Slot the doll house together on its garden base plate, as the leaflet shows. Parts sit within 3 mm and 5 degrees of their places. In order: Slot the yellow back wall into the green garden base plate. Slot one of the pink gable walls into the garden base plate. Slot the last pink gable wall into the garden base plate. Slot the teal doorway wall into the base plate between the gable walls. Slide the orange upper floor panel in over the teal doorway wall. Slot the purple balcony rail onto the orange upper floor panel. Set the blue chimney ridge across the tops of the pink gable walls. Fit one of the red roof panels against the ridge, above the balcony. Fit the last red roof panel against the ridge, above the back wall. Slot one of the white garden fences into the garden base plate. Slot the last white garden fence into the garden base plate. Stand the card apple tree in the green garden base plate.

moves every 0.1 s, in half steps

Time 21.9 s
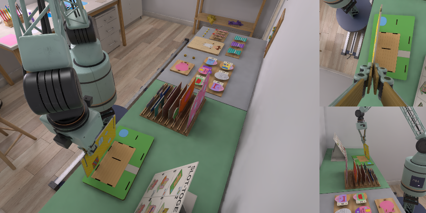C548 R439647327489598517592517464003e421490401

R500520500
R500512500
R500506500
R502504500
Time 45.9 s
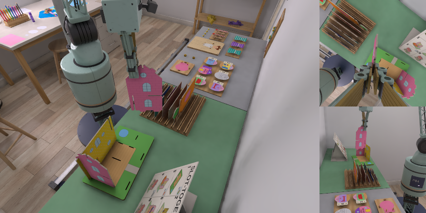C548 R474596373503600501495501400003e414461462

R386480463499548506500
R401490467499540506500
R421504469499530506500
R452516480499518506500
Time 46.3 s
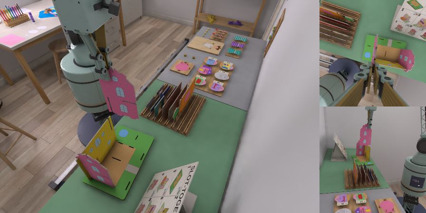C548 R454593366503600500467501406003e407460463

R478522492
R495520497
R498512498498500502500
R500506500
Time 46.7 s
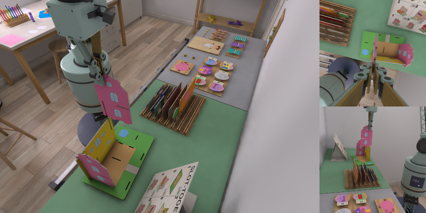C548 R451597365500600500464500407003e407460462

hold
hold
R500500498
hold
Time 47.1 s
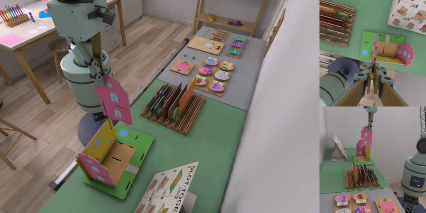C548 R451597365501600500463500407003e407460462

hold
hold
R502518502
R502540502
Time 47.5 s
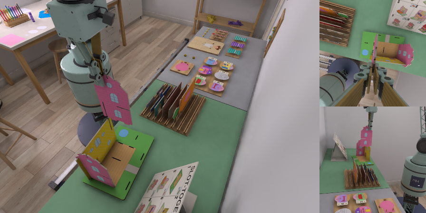C548 R451598365501600500463500407003e407460461

R502566500
R500578500
R500580500
R500574500
